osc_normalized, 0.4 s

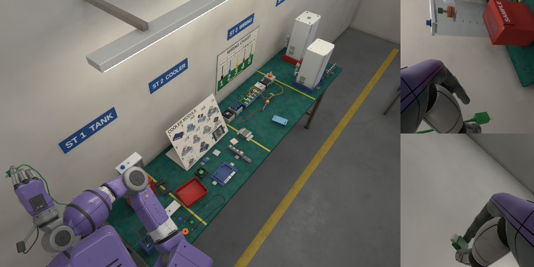R 514 -127 794, 93 -37 0, -8 -19 98, 4, tips 16 33 125, 16 60 126, 7 45 63, -10 43 57. L 496 -184 341, 72 16 -68, -20 98 3, 21, tips 15 -22 124, 15 -71 125, 6 -44 74, -10 -40 67. Base. Camera -129 2 1454, 28 -57 -78, -90 -44 -1

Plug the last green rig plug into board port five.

[0.000, 0.000, 0.000, 0.000, 0.000, 0.000, 1.00, 0.000, 0.000, 0.000, 0.000, 0.000, 0.000, 0.000, 0.000, 0.000, 0.000, 0.000, 0.000, 0.104, 0.014, -0.101, -0.030, 0.000, 0.001, 0.55, 0.000, 0.000, 0.000, 0.000, 0.000, 0.000, 0.000, 0.000, 0.000, 0.000, 0.000, 0.000, 0.000, 0.000, 0.000]
